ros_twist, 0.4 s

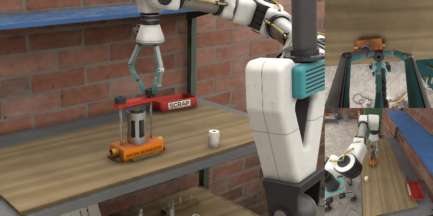R 577 -159 214, 0 0 -100, -74 -67 0, 27, tips 0 -20 199, 17 10 199, -18 11 199. Base. Camera -491 1066 637, 61 -74 -29, -77 -64 -1

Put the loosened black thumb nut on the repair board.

twist: {linear: {x: -0.003, y: -0.017, z: 0.045}, angular: {x: 0.00, y: 0.00, z: -0.09}}
gripper: {position: 0.013}
thumb: {thumb_x: 0.000, thumb_y: 0.000, thumb_z: 0.000}
index: {index_x: 0.000, index_y: 0.000, index_z: 0.000}
middle: {middle_x: 0.000, middle_y: 0.000, middle_z: 0.000}
cmd_vel: {linear: {x: 0.000, y: 0.000}, angular: {z: 0.000}}
